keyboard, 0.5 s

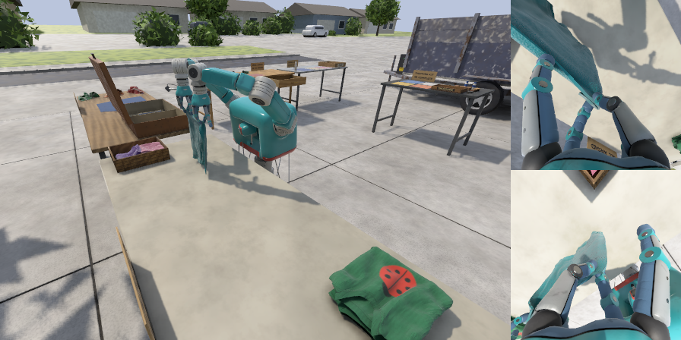R -365 342 1268, 0 100 -1, 82 1 57, 0, tips 0 -6 125, 76 0 122, 0 4 127, -75 0 122. L -245 346 1094, -1 100 0, 82 1 57, 0, tips 0 2 124, 76 0 122, 0 -11 125, -83 0 119. Base. Camera 640, 0 49 87, 100 1 0

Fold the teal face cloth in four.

R> a2 f22 s18 i3 l5 L> a4 f21 s15 i3 l4
